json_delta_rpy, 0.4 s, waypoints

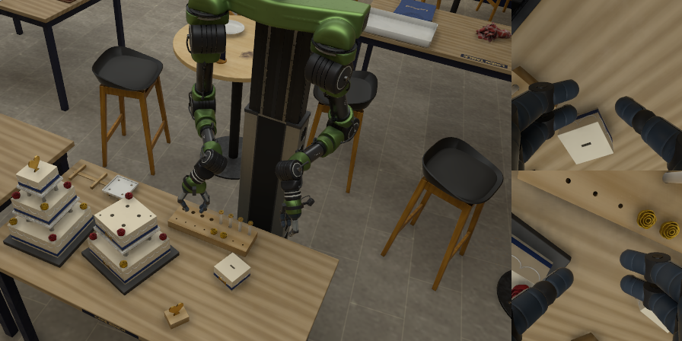R 314 -145 911, 6 3 -100, -50 87 -1, 38, tips 0 -28 145, 12 27 147, -12 27 147. L 271 228 950, 0 -1 -100, 74 68 -1, 30, tips 0 24 145, 12 -23 146, -12 -23 147. Base. Camera 1471 528 2293, -70 -26 -66, -41 91 7

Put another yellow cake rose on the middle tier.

{"right": {"position": {"x": -45.7, "y": 107.9, "z": -103.0}, "rotation": {"roll": 0.4, "pitch": 0.2, "yaw": 8.4}, "grip": 0.29, "thumb": {"thumb_x": 0.0, "thumb_y": -0.1, "thumb_z": 0.0}, "index": {"index_x": 0.0, "index_y": 0.1, "index_z": -0.1}, "middle": {"middle_x": 0.0, "middle_y": 0.1, "middle_z": -0.1}}, "left": {"position": {"x": 0.2, "y": 0.2, "z": -0.2}, "thumb": {"thumb_x": 0.0, "thumb_y": -0.1, "thumb_z": -0.5}, "index": {"index_x": 0.0, "index_y": -0.2, "index_z": -0.3}, "middle": {"middle_x": 0.0, "middle_y": 0.2, "middle_z": -0.1}}}
